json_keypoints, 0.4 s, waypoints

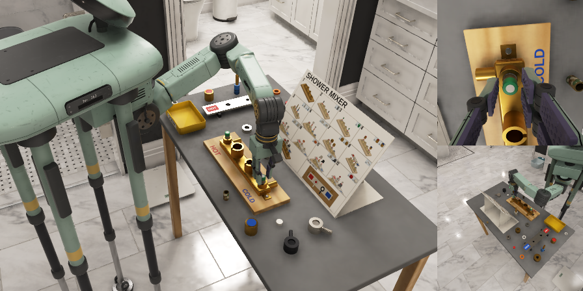R 394 -390 90, 0 0 -100, -91 41 0, 27. Base. Camera -396 -980 1022, 55 54 -64, 70 -71 0
{"arm": {"points": [394.0, -390.5, 210.2, 416.0, -400.2, 90.3, 372.9, -380.8, 90.1]}, "base": [0.0, 0.0, 0.000]}

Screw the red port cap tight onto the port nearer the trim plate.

{"arm": {"points": [396.6, -386.8, 235.0, 418.6, -396.2, 115.0, 375.3, -377.2, 114.9]}, "base": [-0.1, 0.0, 0.000]}
